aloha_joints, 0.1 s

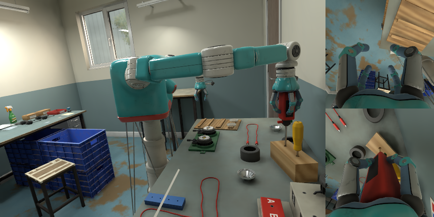R joints 81 47 -72 64 -90 91 -58, 581 -287 215, -1 -3 -100, 2 -100 2, 35, tips 0 -23 121, 28 0 122, 0 25 122, -20 0 121. L joints 39 95 -52 130 -93 74 -2, 311 400 152, -1 0 -100, 65 -76 -1, 64, tips 0 39 123, 39 0 123, 0 -38 123, -39 0 123. Torso joints 513. Base. Camera 232 -1069 453, -14 96 -23, 98 11 -13
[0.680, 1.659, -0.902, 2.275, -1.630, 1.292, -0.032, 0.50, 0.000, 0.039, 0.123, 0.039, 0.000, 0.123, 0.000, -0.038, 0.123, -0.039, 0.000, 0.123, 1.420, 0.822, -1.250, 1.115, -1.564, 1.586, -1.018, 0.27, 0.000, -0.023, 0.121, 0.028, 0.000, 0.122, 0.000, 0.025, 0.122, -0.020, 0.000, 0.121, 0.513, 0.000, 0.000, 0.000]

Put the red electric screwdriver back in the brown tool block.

[0.679, 1.659, -0.903, 2.275, -1.630, 1.292, -0.032, 0.51, 0.000, 0.038, 0.123, 0.039, 0.000, 0.123, 0.000, -0.038, 0.123, -0.040, 0.000, 0.123, 1.415, 0.821, -1.250, 1.117, -1.567, 1.579, -1.016, 0.16, 0.000, 0.009, 0.100, -0.017, -0.001, 0.087, 0.001, -0.019, 0.086, 0.021, 0.000, 0.085, 0.513, 0.000, 0.000, 0.000]
